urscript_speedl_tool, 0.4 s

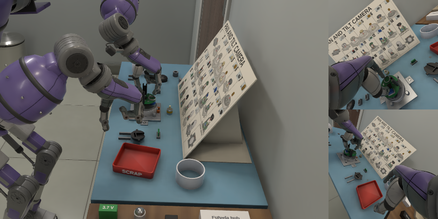R -72 480 663, 0 100 0, 91 1 42, 46, tips 15 5 124, 15 88 125, 7 44 74, -10 40 66. L -23 551 941, 0 100 0, -100 0 5, 16, tips 15 -25 124, 15 -69 126, 7 -43 74, -10 -40 66. Base. Camera 633, 3 55 83, 100 -6 0

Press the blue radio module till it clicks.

speedl(in_tool([0.000, 0.000, 0.000, 0.00, 0.00, 0.00]), a=5) # right
rq_move(133) # right
set_thumb([0.000, 0.000, 0.000]) # right
set_index([0.000, 0.000, 0.000]) # right
set_middle([0.000, 0.000, 0.000]) # right
set_ring([0.000, 0.000, 0.000]) # right
speedl(in_tool([0.001, -0.002, -0.019, 0.00, 0.00, 0.00]), a=5) # left
rq_move(210) # left
set_thumb([0.002, 0.002, 0.000]) # left
set_index([0.000, 0.000, 0.000]) # left
set_middle([0.000, 0.000, 0.000]) # left
set_ring([0.000, 0.000, 0.000]) # left
set_base([0.000, 0.000, 0.000])
